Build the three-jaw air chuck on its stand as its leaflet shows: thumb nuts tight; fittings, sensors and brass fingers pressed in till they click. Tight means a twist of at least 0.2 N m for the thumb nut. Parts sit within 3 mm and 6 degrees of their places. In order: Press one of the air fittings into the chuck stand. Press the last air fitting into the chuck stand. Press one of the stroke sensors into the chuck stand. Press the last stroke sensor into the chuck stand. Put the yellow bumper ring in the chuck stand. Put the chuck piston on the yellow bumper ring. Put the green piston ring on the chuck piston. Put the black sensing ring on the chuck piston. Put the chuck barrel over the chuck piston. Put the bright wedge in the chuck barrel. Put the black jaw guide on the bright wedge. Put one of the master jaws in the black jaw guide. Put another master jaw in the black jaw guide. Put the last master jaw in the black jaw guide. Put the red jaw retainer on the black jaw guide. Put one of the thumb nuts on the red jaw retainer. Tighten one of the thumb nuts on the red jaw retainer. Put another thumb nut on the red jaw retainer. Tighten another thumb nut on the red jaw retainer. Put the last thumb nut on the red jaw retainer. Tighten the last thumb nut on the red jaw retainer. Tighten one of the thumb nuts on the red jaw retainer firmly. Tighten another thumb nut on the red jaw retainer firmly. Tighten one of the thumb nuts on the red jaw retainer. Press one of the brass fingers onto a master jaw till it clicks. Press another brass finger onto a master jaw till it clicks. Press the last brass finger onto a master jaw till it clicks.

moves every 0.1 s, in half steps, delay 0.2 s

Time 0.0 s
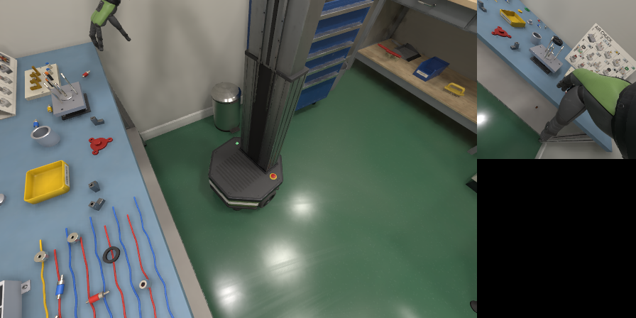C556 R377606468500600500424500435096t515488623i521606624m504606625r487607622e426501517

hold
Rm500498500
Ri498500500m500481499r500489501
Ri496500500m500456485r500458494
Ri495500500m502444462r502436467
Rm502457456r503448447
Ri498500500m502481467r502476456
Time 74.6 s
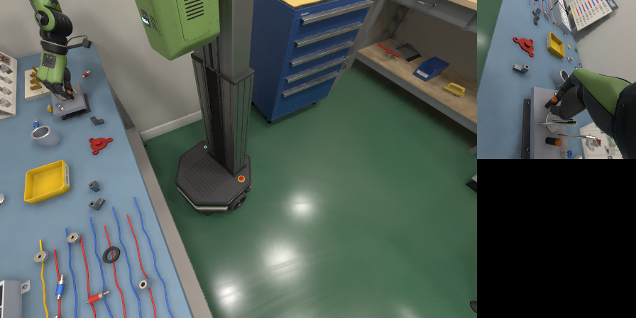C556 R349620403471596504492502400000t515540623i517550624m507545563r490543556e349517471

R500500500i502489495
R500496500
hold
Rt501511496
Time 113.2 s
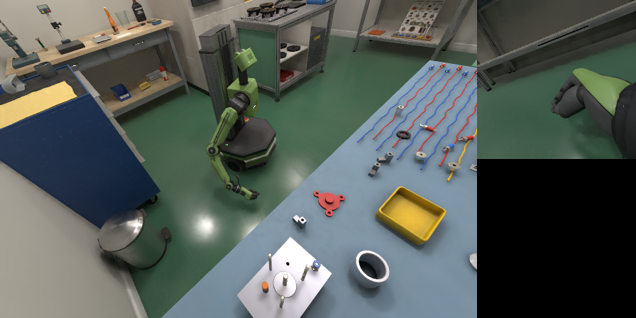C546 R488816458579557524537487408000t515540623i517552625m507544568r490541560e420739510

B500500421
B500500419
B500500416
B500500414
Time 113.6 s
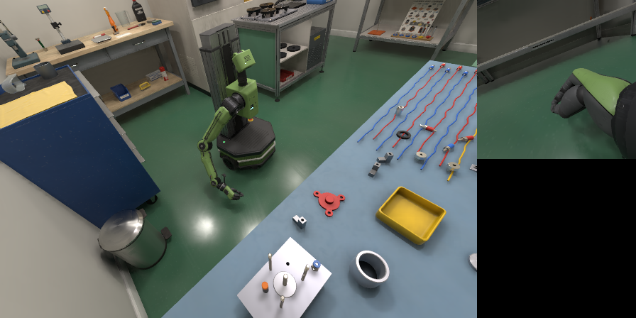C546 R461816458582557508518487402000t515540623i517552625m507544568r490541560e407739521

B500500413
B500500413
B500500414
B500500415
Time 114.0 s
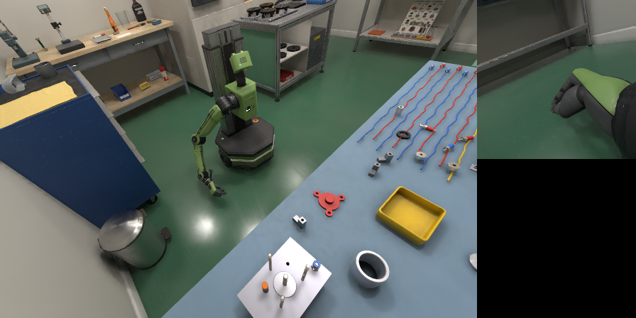C546 R424816468581557484490487401000t515540623i517552625m507544568r490541560e389739547

B500500415
B500500417
B500500420
B500500423
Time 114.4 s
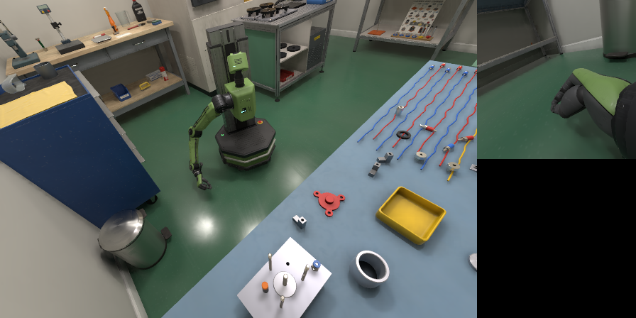C546 R396816486574557465466487407000t515540623i517552625m507544568r490541560e381739570

B500500427
B500500431
B500500436
B500500441
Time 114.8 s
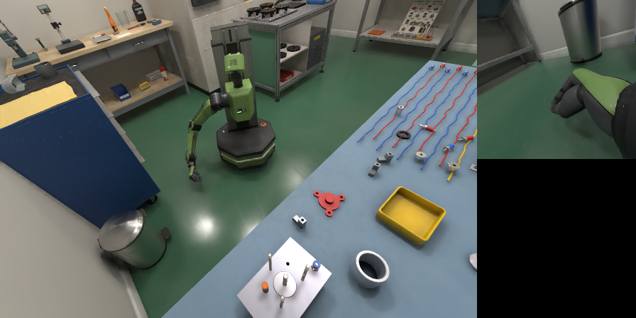C546 R377816503566557451448487415000t515540623i517552625m507544568r490541560e378739587

R501500498 B500500447
B500500453
B500500459
B500500465
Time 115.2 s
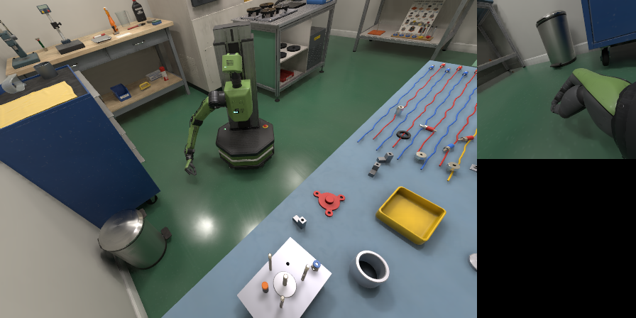C546 R363816522557557440435487426000t515540623i517552625m507544568r490541560e379739605

B500500471
B500500478
R501500498 B500500485
hold
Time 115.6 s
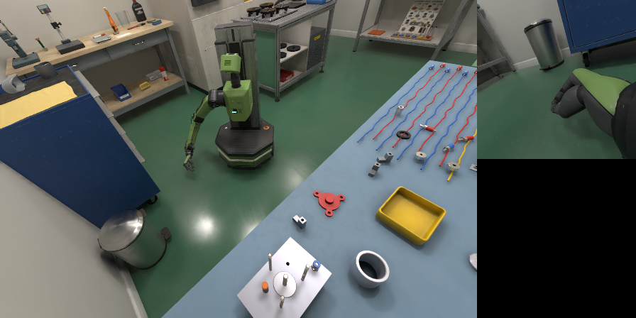C546 R357816533551557435427487432000t515540623i517552625m507544568r490541560e381739615

hold
hold
hold
hold
hold
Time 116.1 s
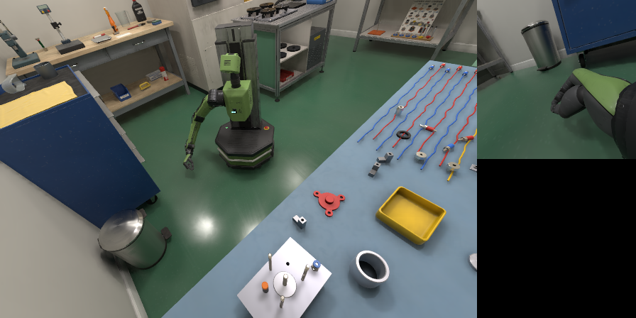C546 R356816535549557434426487434000t515540623i517552625m507544568r490541560e382739618

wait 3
Rt500502499
R502500501500498504500t500501500i500499500m500500501r500500501
R506504500500496511500t500494500i499507501m500500503r500499503
R512506502502492518500t500487501i498516501m500500506r500499505
R516508502502488524500t500485501i498518500r500499505
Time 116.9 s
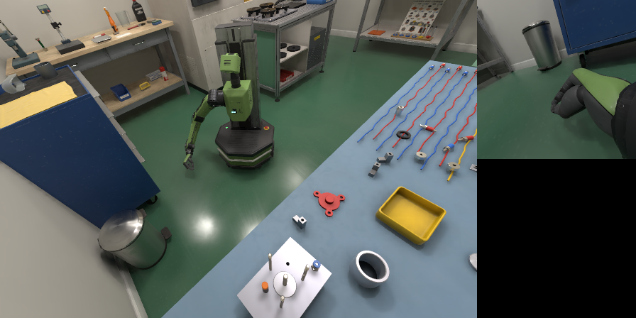C546 R357816535548559435428485433000t514539624i517553626m507544569r490541561e382739618

R518508503501486530500i499513500m500500503
R521508501501484532500m500500501
R521508501501484532500
R520508503501486532500
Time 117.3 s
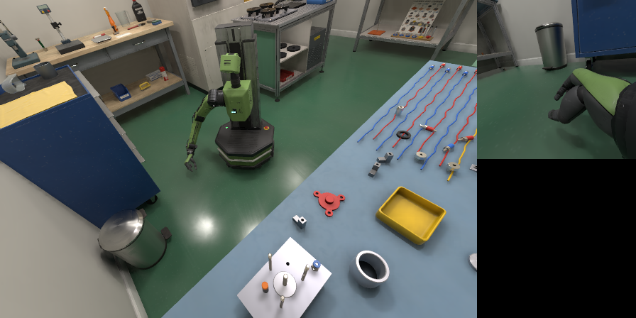C546 R360818536541568440439472426017t514525625i515570626m507544574r490540566e384740619

R520508503503484533500t501500500
R518506503503484533500
R518506503501484532500
R516506502501484532500
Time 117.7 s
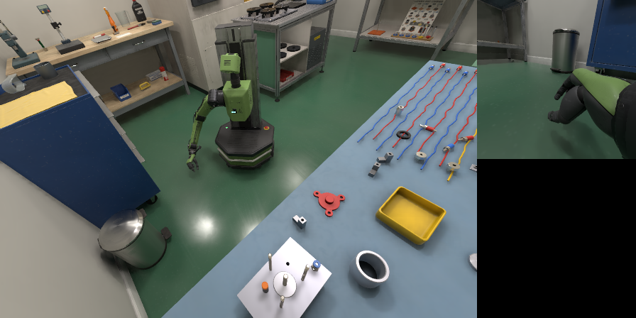C546 R364820537530578445457460419018t515524625i515570626m507544574r490540566e385740621

R516504502501486532500
R516504502501486532500
R516504502501486532500
R516502502501484532500
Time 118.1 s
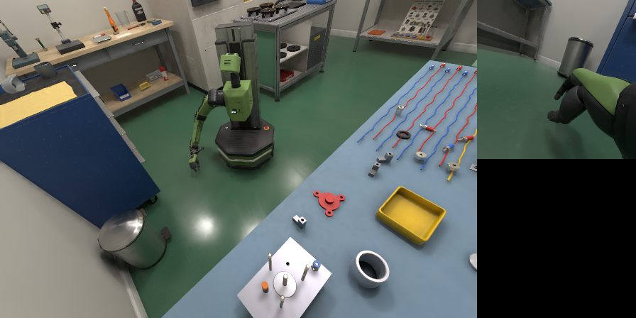C546 R367822537516584448476452416018t515524625i515570626m507544574r490540566e387740623

R515502501501484532500
R514502503501486532500
R515502501499484532500t500501500
R515500501499484532500
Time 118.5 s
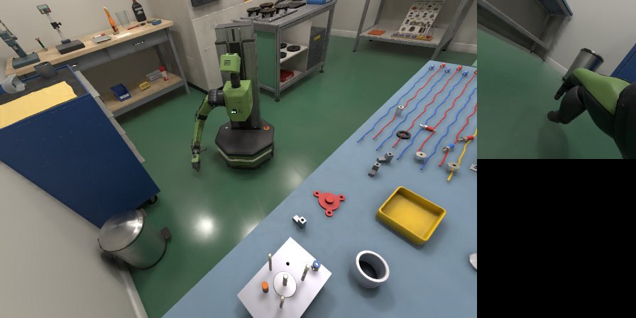C546 R369823537503586449495449414018t515524625i515570626m507544574r490540566e388740624

R513498500501484532500
R513498500501486532500
R513498500499486532500
R513498500499484532500
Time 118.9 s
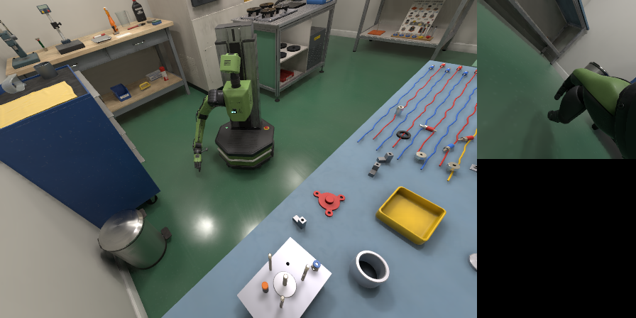C546 R372823537487585448520451415017t515525625i515570626m507544574r490540566e390739626

R510496502500484534500
R511496500500484534500
R511496500499486532500
R513494499499486532500
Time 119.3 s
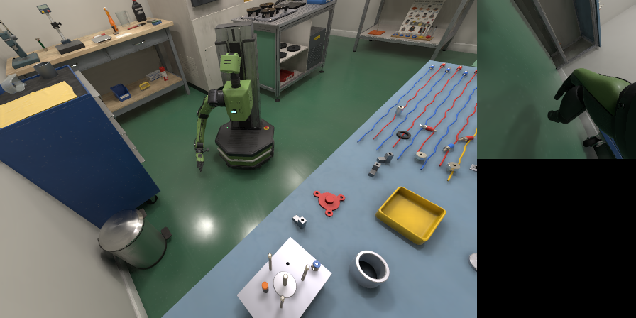C546 R374822537472579445541458419017t515525625i515570626m507544574r490540566e391739628

R513494500499486532500
R511492500499486532500
R509492499499486532500
R509490499498486529500
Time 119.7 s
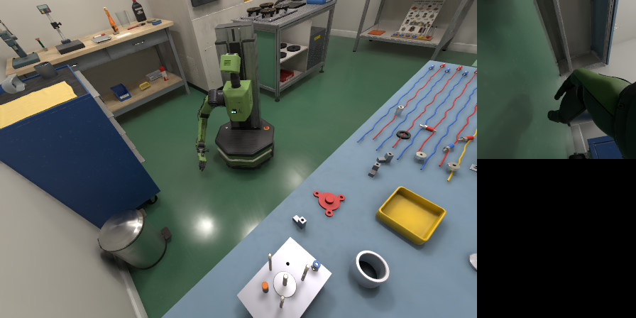C546 R376820537461571441558469424017t515525625i515570626m507544574r490540566e393739630

R509492499499488525500
R509494499499490521500
R507494498500492517500
R504496500500494513500
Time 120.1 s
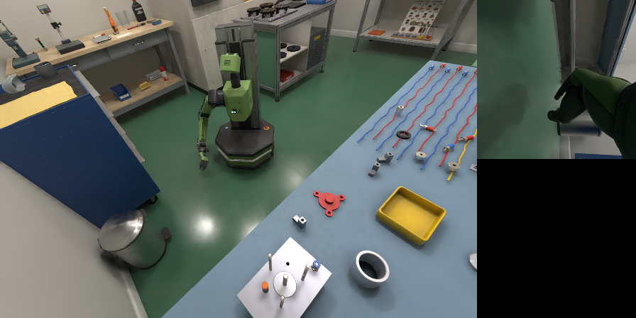C546 R377819537454562437568479430017t515525625i515570626m507544574r490540566e394739631

R503496499499496508500
hold
hold
hold
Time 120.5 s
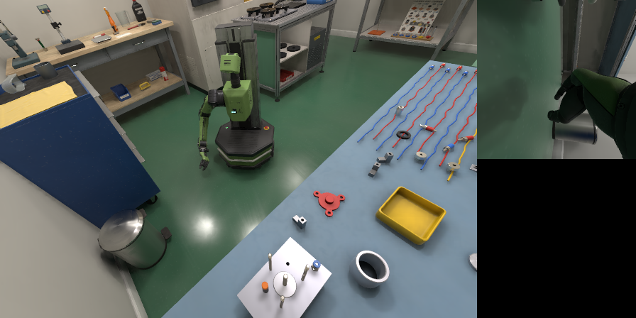C546 R378818536451558435572485432017t515525625i515570626m507544574r490540566e394739632

B503500500
B513500503
B528500508
B542501513
B552501517
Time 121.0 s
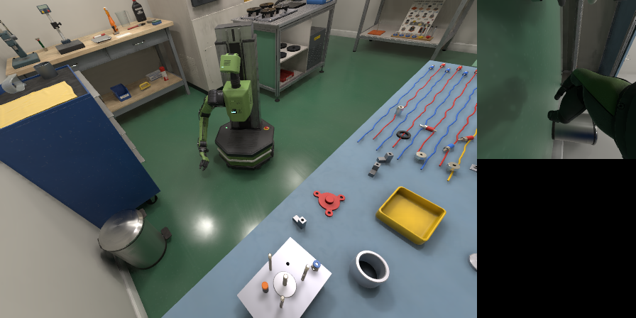C546 R378817532452558434573485433017t515525625i515570626m507544574r490540566e393739625

B558501518
B561501518
B559501518
B554501516
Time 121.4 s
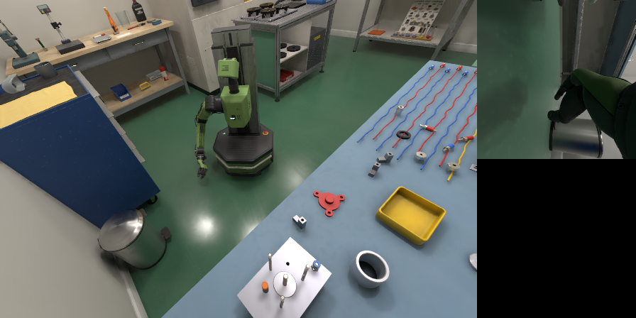C546 R377817509454558432575485436017t515525625i515570626m507544574r490540566e389739605

B546501514
B534500510
B519500505
B508500502
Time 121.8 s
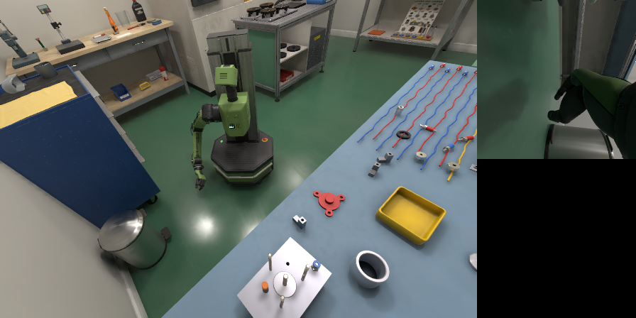C546 R377818482458558430578485440017t515525625i515570626m507544574r490540566e384739578

B506500501
B512500500
B520500500
B528500500
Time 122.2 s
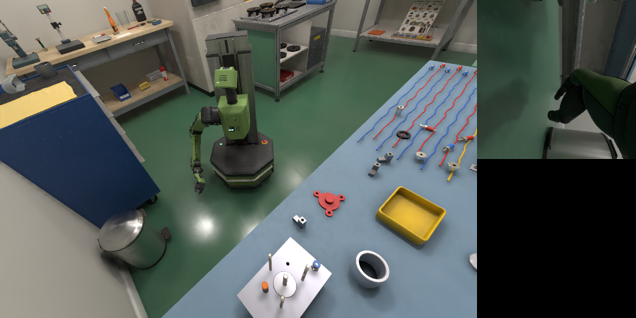C546 R377817475458558430579485441017t515525625i515570626m507544574r490540566e384739571

B536500500
B543500499
B548500499
B554500500
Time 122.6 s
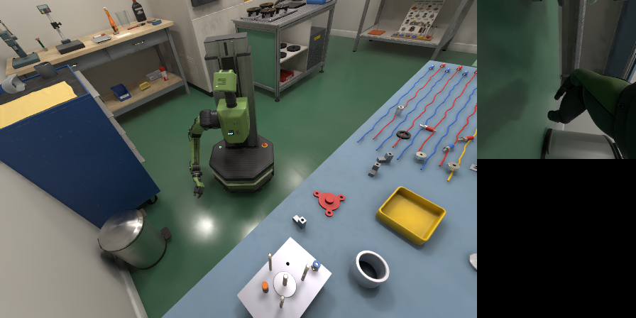C546 R377817464458558430579485441017t515525625i515570626m507544574r490540566e383739560

B559500500
B563500500
B566500500
B569500500
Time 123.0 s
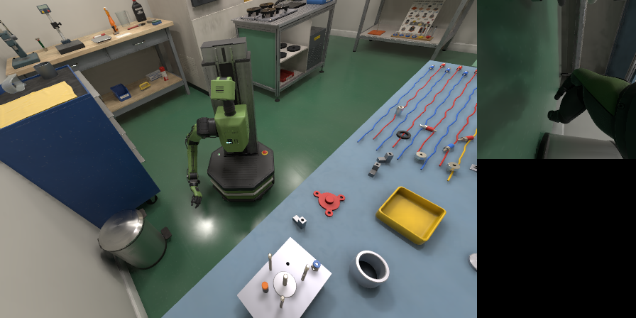C546 R375818441458558430579485441017t515525625i515570626m507544574r490540566e381739538

B572500500
B574500500
B575500500
B573500499
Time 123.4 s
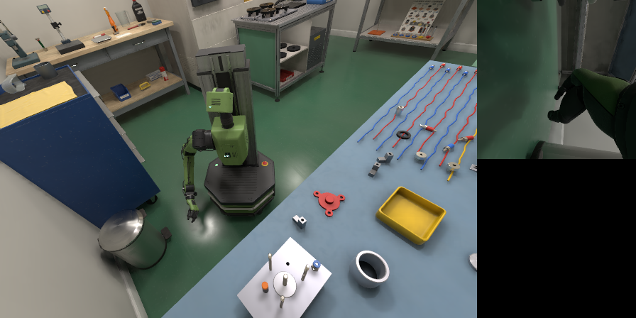C546 R372817412458558430579485441017t515525625i515570626m507544574r490540566e378739509

B572500499
B570500500
B569500500
B565500500
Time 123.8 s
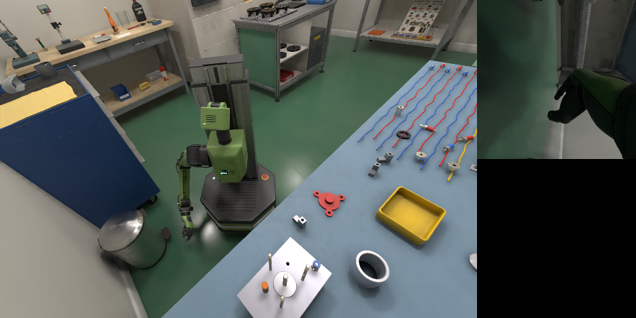C546 R369817378458558430579485440017t515525625i515570626m507544574r490540566e375739470

B561500500
B556500500
B551500500
B544500500
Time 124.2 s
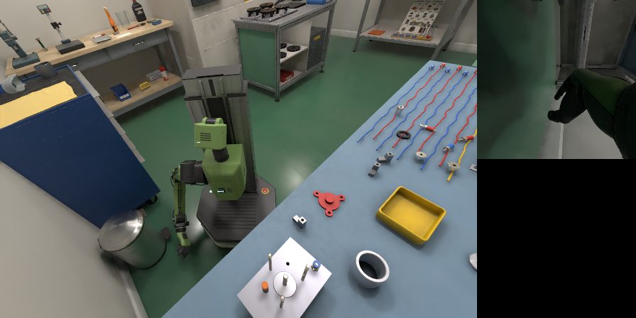C546 R367818353458558430579485440017t515525625i515570626m507544574r490540566e373739450

B539500500
B532500500
B525500500
B517500500
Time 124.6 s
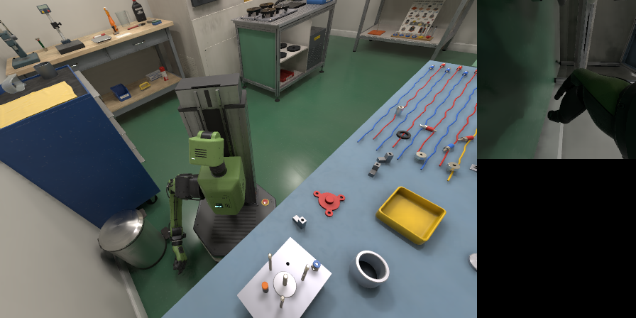C546 R365818332458558430579485440017t515525625i515570626m507544574r490540566e371739427

B509500500
B503500502
B500500508
B499500519
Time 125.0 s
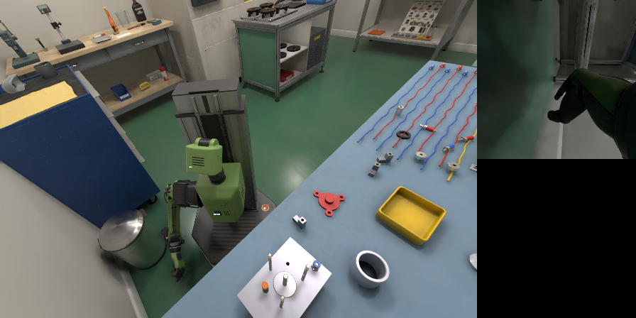C546 R365818326458558430579485440017t515525625i515570626m507544574r490540566e371739422

B500500530
B500500540
B500500548
R501498498 B500500557
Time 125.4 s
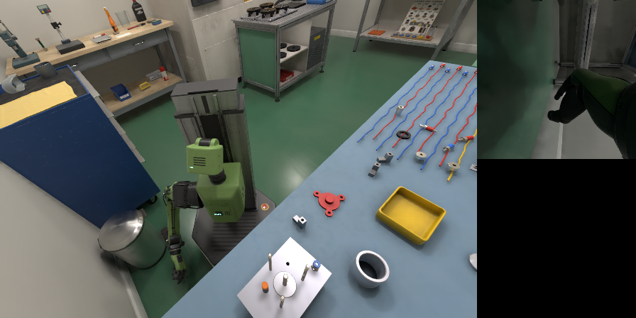C546 R369818320463558427582485445017t515525625i515570626m507544574r490540566e369739415

B500500564
B500500570
B500500575
B500500579
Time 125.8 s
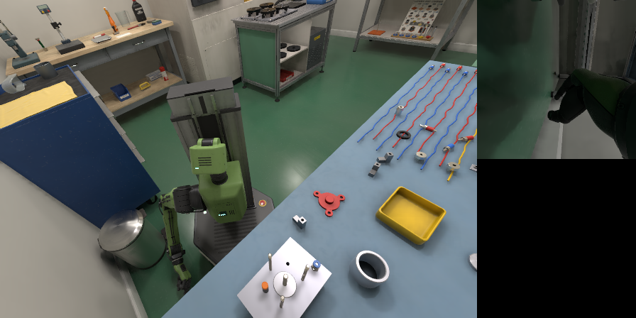C546 R383817306476558422591485461017t515525625i515570626m507544574r490540566e366739398

B500500581
R502500501 B500500582
B500500581
B500500580
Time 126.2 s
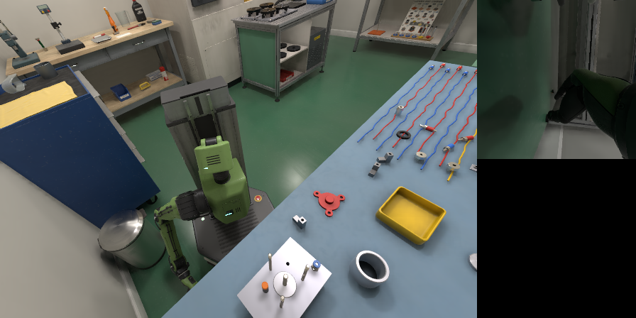C546 R401817292492558419597485480017t515525625i515570626m507544574r490540566e366739382

B500500578
B500500573
B500500567
B500500559
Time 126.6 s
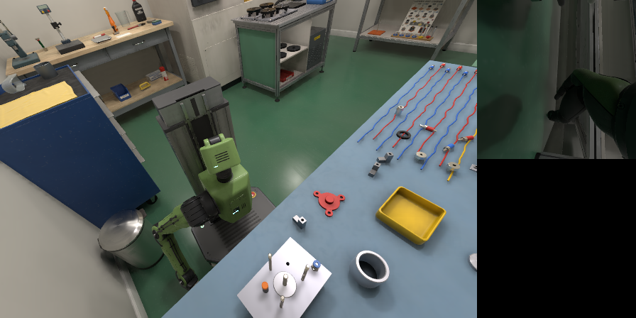C546 R426817282511558419599485503017t515525625i515570626m507544574r490540566e371739361

B500500552
R498500499 B500500543
B500500534
B500500524
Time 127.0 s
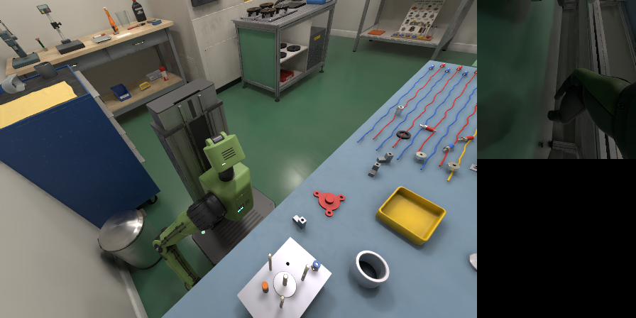C546 R447817278526558423597485521017t515525625i515570626m507544574r490540566e377739345

B500500513
hold
hold
hold
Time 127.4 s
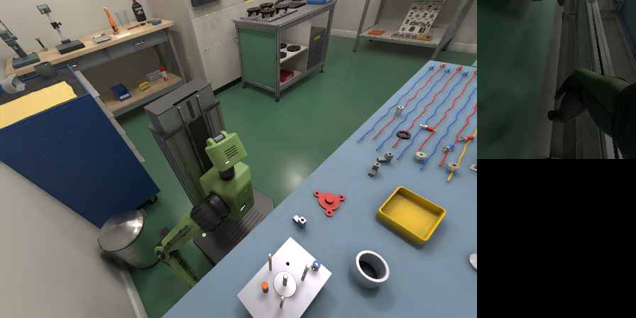C546 R455817277532558425595485528017t515525625i515570626m507544574r490540566e381739339

B500500500
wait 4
R493488489499494504500
R488478476496488509500
R487472472496486511500
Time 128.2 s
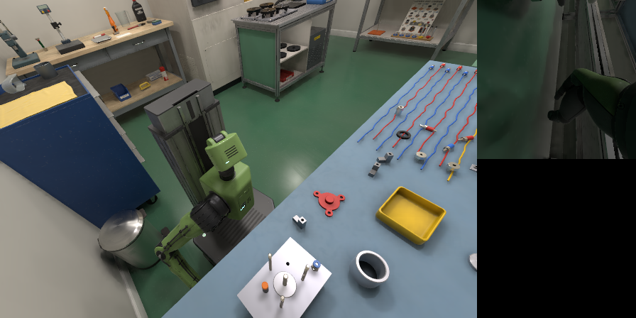C546 R455817277532558425595485529017t515525625i515570626m507544574r490540566e381739339

R488474474496486509500
R493476480497488507500
R495482485499492508500
R498490493499496504500
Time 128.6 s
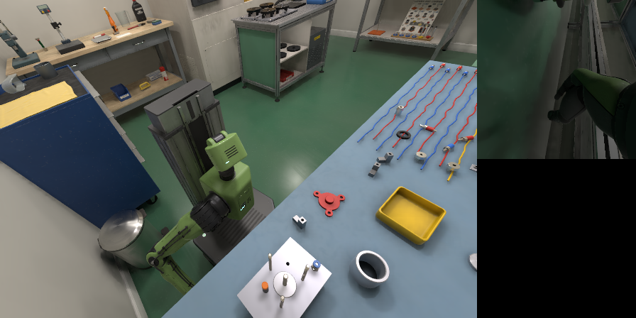C546 R453812271535558427592493538017t515525625i515570626m507544574r490540566e377731330

hold
R501500498500500500500
hold
hold
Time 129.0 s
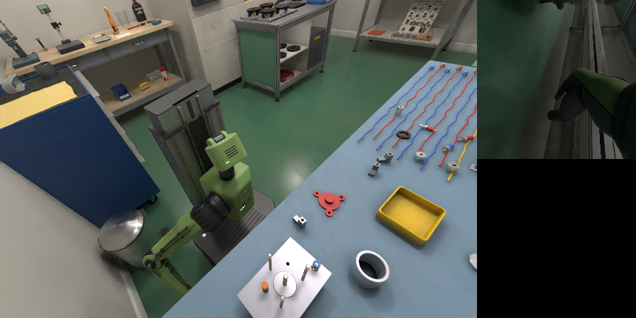C546 R452810270536559428591495541017t515525625i515570626m507544574r490540566e376728326

hold
R500510500e500510500
R500526500e500526500
R500542500e501542503
R500552500e502552507
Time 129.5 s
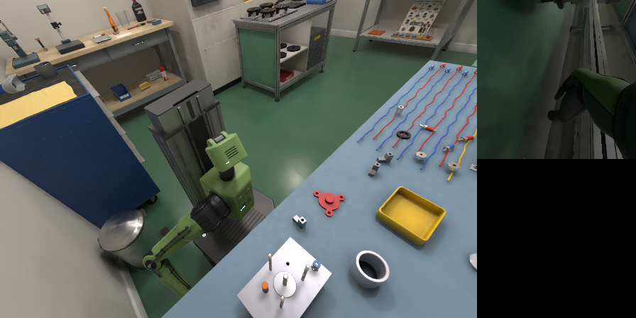C546 R452811270536559428591495541017t515525625i515570626m507544574r490540566e376729326

R500558500e505556510
R503554499e504552508
R503548499e501546503
R502536501e496536492
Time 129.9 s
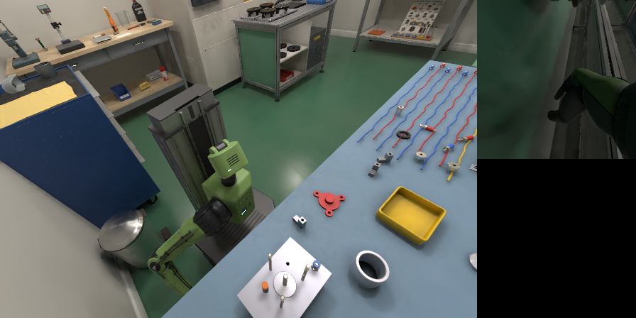C546 R452822270535559427592495540017t515525625i515570626m507544574r490540566e376739327

R502520501e496520492
hold
hold
hold
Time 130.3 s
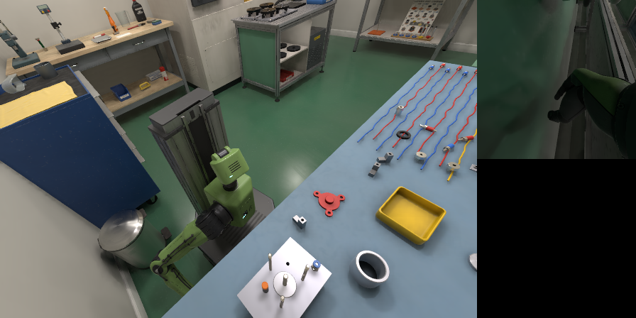C546 R453828270536559428591495541017t515525625i515570626m507544574r490540566e376747326

hold
R501502479497504501500
R505504457495508502500
R509504448495510502500
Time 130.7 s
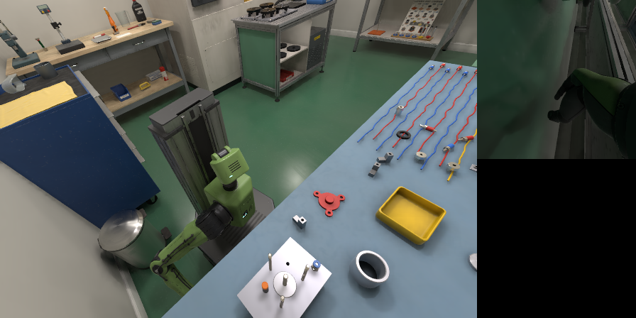C546 R453828268535559427591496540017t515525625i515570626m507544574r490540566e376747325

R510502446496512500500
R508502445496512500500
R508500445495512502500
R510502446496514500500
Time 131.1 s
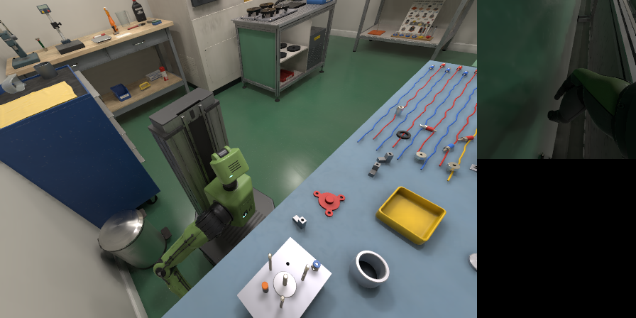C546 R454829257528556422594498533017t515525625i515570626m507544574r490540566e380751322

R511506447496516499500
R513510447497518497500
R515510448497518497500
R516510446497518497500
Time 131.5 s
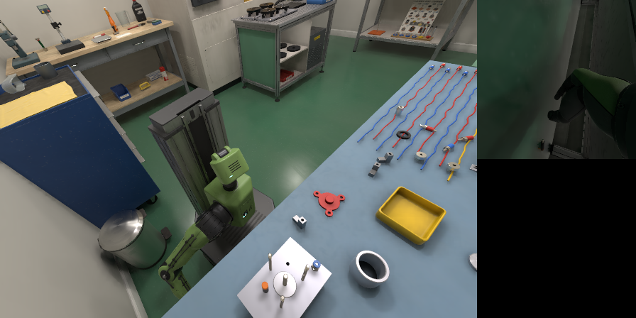C546 R456830245520554418597498522017t515525625i515570626m507544574r490540566e386756320

R516510446497518497500
R515510448497516497500
R515510448496516499500
R510510446496516499500
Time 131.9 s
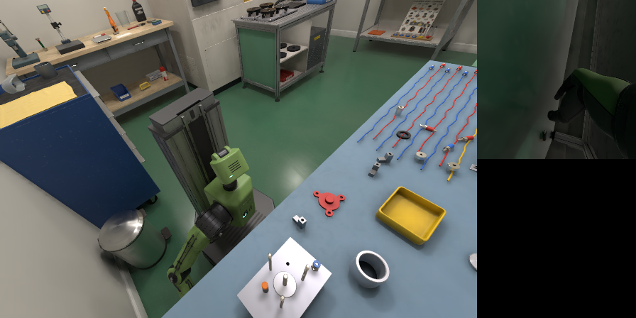C546 R458831235512552416599496511017t515525625i515570626m507544574r490540566e392762319

R506510445497514501500
R503510446497514503500
R503510448497514503500
R500508453497512503500
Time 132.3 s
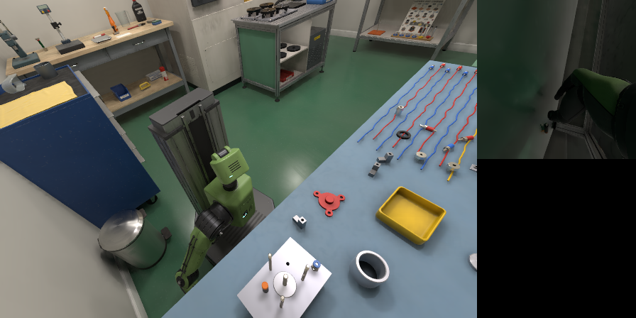C546 R460834222501550413600496499017t515525625i515570626m507544574r490540566e404768314

R497506463497510501500
R498502478
R499500491499502502500
R500500500
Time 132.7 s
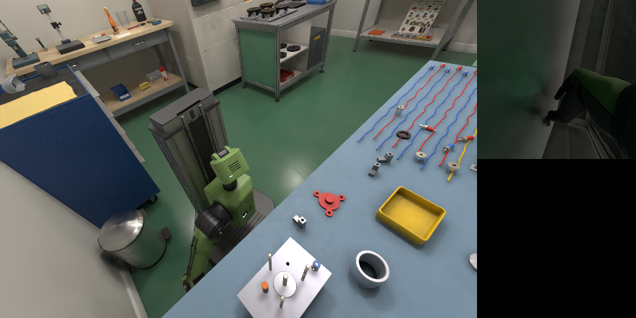C546 R459835214495549413600497493017t515525625i515570626m507544574r490540566e410769311

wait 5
R500500500
hold
hold
R499500497
R496502492500502500500
R495502492
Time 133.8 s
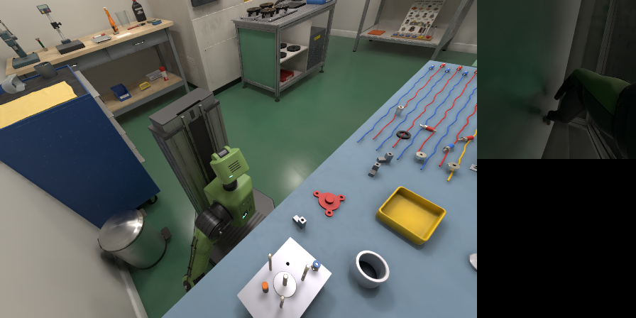C546 R459835214495548413600498493017t515525625i515570626m507544574r490540566e411769310

R493500491500502500500
R493498489500504500500
R493500489
R493502491502504501500
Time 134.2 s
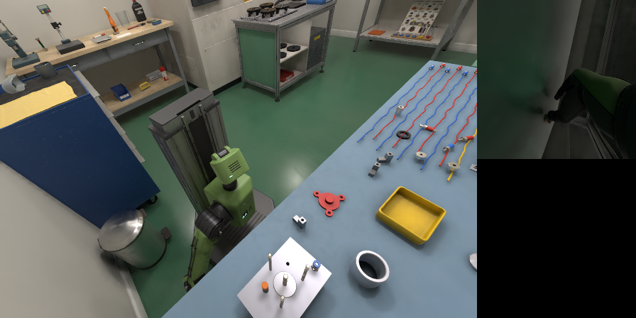C546 R458835212493548413600498491017t515525625i515570626m507544574r490540566e412769309

R493500491
R495498492501502498500
R495500492501504498500
R495502490
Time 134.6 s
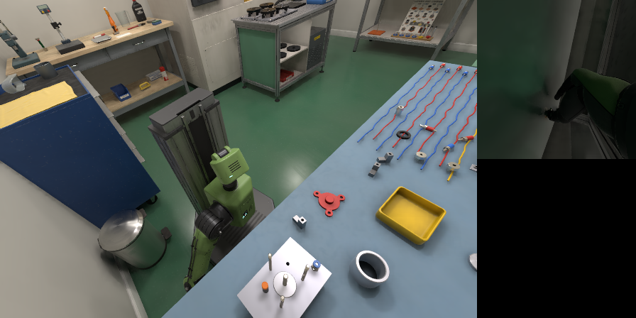C546 R456835210491549413599498488017t515525625i515570626m507544574r490540566e413769308

R498502489500504500500
R498502489500504500500
R498500489501504503500
R500500487501504503500
